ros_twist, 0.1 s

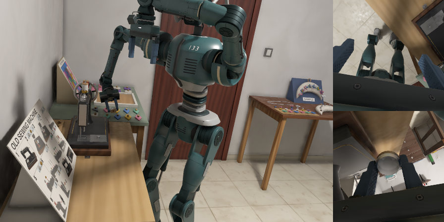R 185 -389 106, 29 78 -56, -85 47 22, 38. L 414 44 486, 0 0 -100, 0 -100 0, 110. Base. Camera 1144 810 641, -73 -61 -32, -67 73 13

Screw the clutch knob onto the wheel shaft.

right_twist: {linear: {x: 0.014, y: -0.068, z: 0.052}, angular: {x: 0.63, y: 0.02, z: -0.34}}
right_gripper: {position: 0.027}
left_twist: {linear: {x: 0.000, y: 0.000, z: 0.000}, angular: {x: 0.00, y: 0.00, z: 0.00}}
left_gripper: {position: 0.110}
cmd_vel: {linear: {x: 0.000, y: 0.000}, angular: {z: 0.00}}
